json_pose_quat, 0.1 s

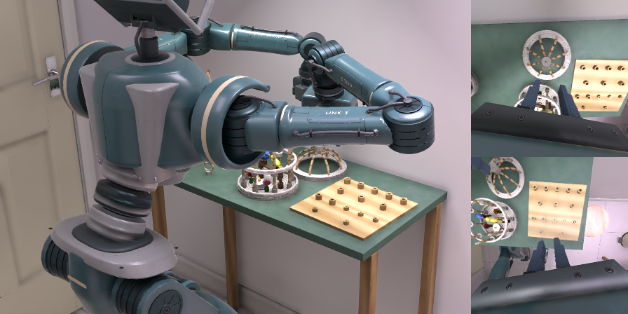R 351 -225 208, 22 6 -97, 26 -97 0, 18. L 517 -42 143, 0 -1 -100, -25 -97 1, 36. Base. Camera -906 -1119 864, 66 63 -41, 68 -73 -4
{"right": {"position": [0.351, -0.225, 0.208], "rotation": [0.015, -0.985, -0.129, -0.112], "gripper": 0.018}, "left": {"position": [0.517, -0.042, 0.143], "rotation": [0.003, 0.992, -0.127, -0.001], "gripper": 0.036}, "base": [0.000, 0.000, 0.000]}

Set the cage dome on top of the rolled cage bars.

{"right": {"position": [0.351, -0.225, 0.207]}, "left": {"position": [0.546, -0.037, 0.117], "rotation": [0.001, 0.992, -0.130, 0.000]}}
